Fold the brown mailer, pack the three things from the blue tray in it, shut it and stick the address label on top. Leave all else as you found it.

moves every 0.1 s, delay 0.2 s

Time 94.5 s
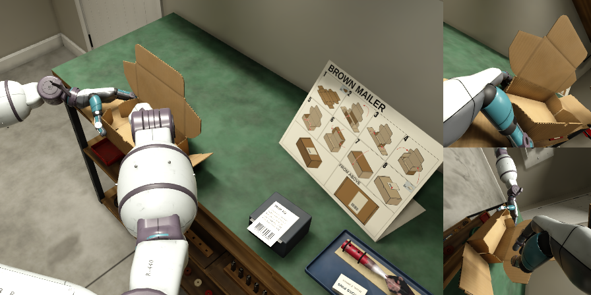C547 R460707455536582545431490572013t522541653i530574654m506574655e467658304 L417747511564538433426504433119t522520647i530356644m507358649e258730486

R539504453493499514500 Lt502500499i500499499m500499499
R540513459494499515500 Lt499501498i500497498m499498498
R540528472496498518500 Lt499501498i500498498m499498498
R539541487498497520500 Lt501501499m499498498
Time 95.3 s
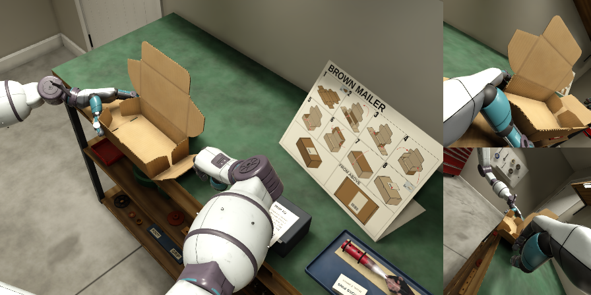C547 R489726431490592537436465568013t522541653i530574654m506574655e463664297 L417747511563538432426503433119t523526644i530350640m506354645e258730486

R496540517507499511500e492539529 Lt498497501i500502501
R490529514506500507500e489535516 Lt499497501m501502501
R492514508 Lt499496502i500503502
R498504502501501500500
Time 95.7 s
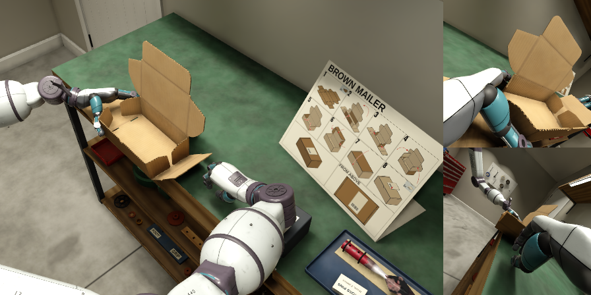C547 R491744438471585545442447562013t522541653i530574654m506574655e462681313 L417747511563538432426503433119t520525643i530350639m506354645e258730486

Lt500495503m500502501
hold
Lt501494503m500503501
R500500500 Li500502501
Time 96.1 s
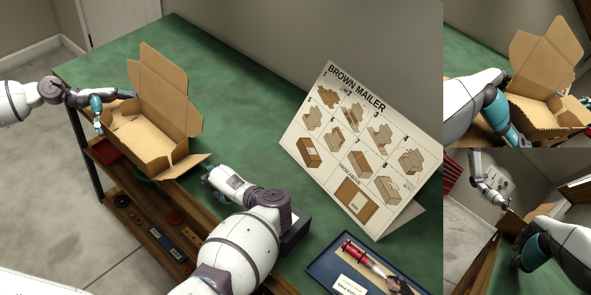C547 R489745440471583547443445562013t522541653i530574654m506574655e461686315 L417747511563538432426503433119t520524644i530351640m506354646e258730486

R500499500 L500500499t501495502
hold
Li499502501
hold
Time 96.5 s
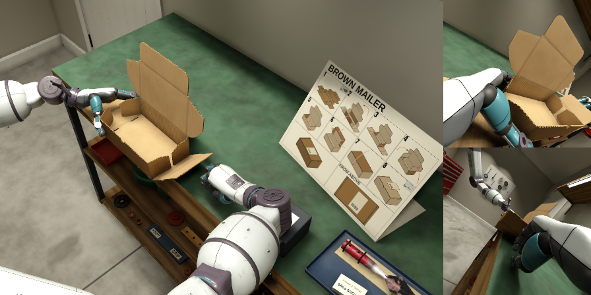C547 R489745440471583547443445562013t522541653i530574654m506574655e461686315 L417747511563538432426503433119t521522645i530351641m506355646e258730486

hold
R490500509e496509501 Lm501503500
R481498518502501501500t500498500i500502500m500502499e494514502
R479490520503501503500t500494500i500506500m500506499 Li500502501
R484479516505501504500t500491500i500509500m500509500 Lt501496501
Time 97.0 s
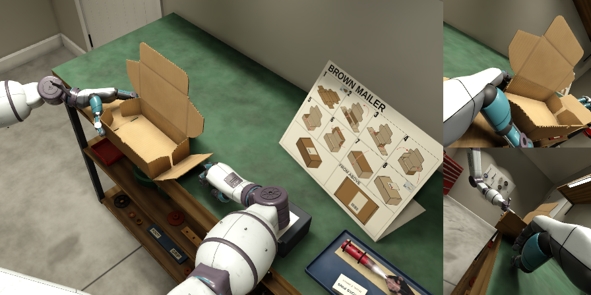C547 R487745442471583547444445562013t522541653i530574654m506574655e460687315 L417747511563538432426503433119t521522646i530352641m506355646e258730486

R487473514506500505500t500489500i500511500m500511500e495510500
R488473512506500506500t500489500i500511500m500511500e494513502
R486475516505500505500t500490500i500510500m500510500e497507503
R484479519503500503500
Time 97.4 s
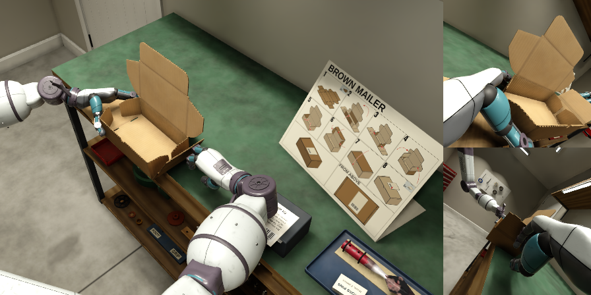C547 R480736449466578553448438558033t521531653i530585654m506585654e458691315 L417747511563538432426503433119t522521645i530352641m507355646e258730486

R480484523 Lt500496501i500502501m500503501
R479487524501500500500t500499500i499500500
R479494524501500500500t500497500i500503500m500504500e500502511 Lt500495502
R481499523t500498500i500501500e500503513
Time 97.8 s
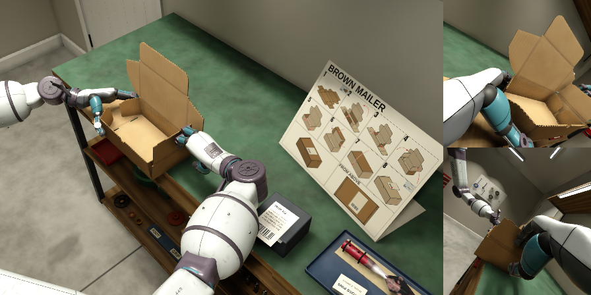C547 R472727458463575556450434556049t521523653i530593654m506592654e458693317 L417747511563538432426503433119t522521645i530352641m507355646e258730486

R482505522t500496500i500504500m500506500e498507514 Lt500495502
R483511520m500503500e497509514 L500500500
R484517519i500506500m500501500e495511513
R486520515i500506501m500499500e495512512 Lt501494501
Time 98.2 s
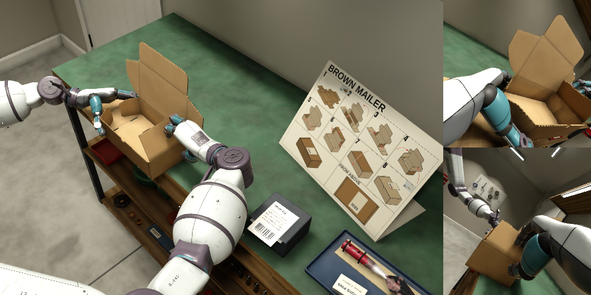C547 R464728467463574556450433556054t521520653i530592654m506597654e458694323 L417747511563538433426503433119t522520645i530352641m506355646e258730486

R491516509e496508507 Li501501501
Lt501495501
Ri500499500
Ri500498500 Lt500495502
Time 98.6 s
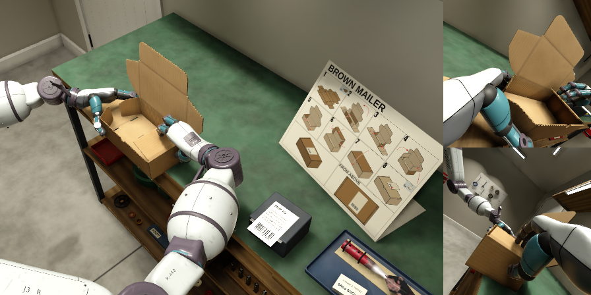C547 R459734473463574556450433555058t521519653i530599655m506597654e456698328 L417747511564538433426503432119t522519645i530351641m506355646e257730486

hold
Ri500498500m500499501
R501497499t500502500i500500499m500500501 Lt501494501
R503488496t500506500m500501500 Li500503501
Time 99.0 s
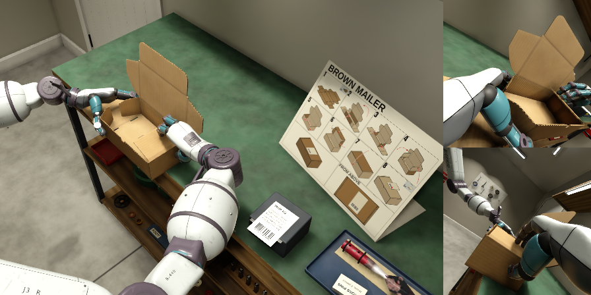C547 R459734473463574556450433555058t521519653i530598655m506597654e456698328 L417747511564538433426503432119t522519645i530351641m506355646e257730486

R506480493t500509500
R509480489t500511500 Lt500495502
R510488487t500510500i500500501 Lt500495502
R510502489t500498500i500499501m500499500e501497493 Li500501501
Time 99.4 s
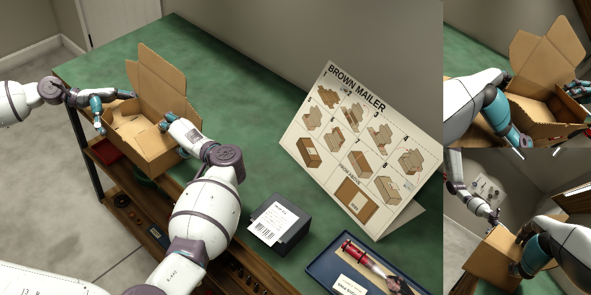C547 R461728471464574556450433556052t521525653i530598654m506598654e457696326 L417747511563538433426504433119t522517645i530352641m506355646e258730486

R507513493t501503499i500493500m500495500e499502497 Lt499494502
R500515500t501510497i500488498m500493499e497505502 Lt497494502m500504502
R495512506t501516496i500487498m500493499e497506505 Lt495493502i500501501
R493510509t501514497i500490499m500494499e498504506
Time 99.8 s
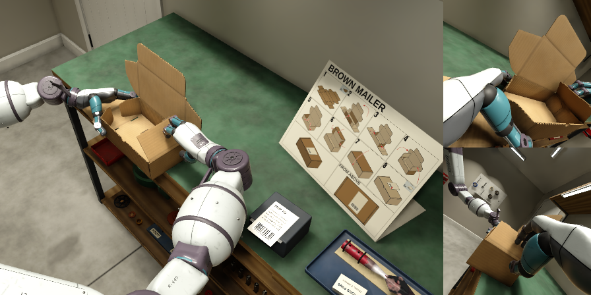C547 R465730466463574556450433556044t522531653i530594655m506595654e457695323 L417747511563538433426503433119t521517646i530352641m506355646e257730486

R492511508498501499500t501509498i500493499m500495499 Lt500493501m500504501
R493511508496500496500t500506499i500493499m500495499
R494513507494500494500m500496500 Li500502500m500505501
R495514506490500491500t500498501i500498500 Lt497493502
